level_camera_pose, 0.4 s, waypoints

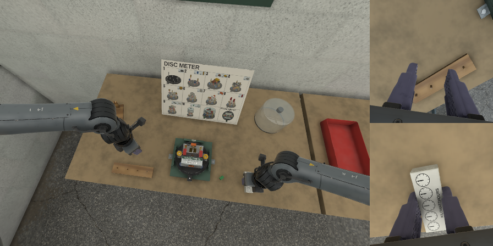R 290 797 60, 0 100 0, 100 0 -8, 31. L -215 695 194, 3 100 2, 62 0 -79, 40. Base. Head 7 66. Camera 836, 0 91 41, 100 0 0
R572699265500600500600500492031 L446674299503600502562500421040 B500500500 E500500

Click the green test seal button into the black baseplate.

R555681275500600500584500446021 L467679281524595518561500420032
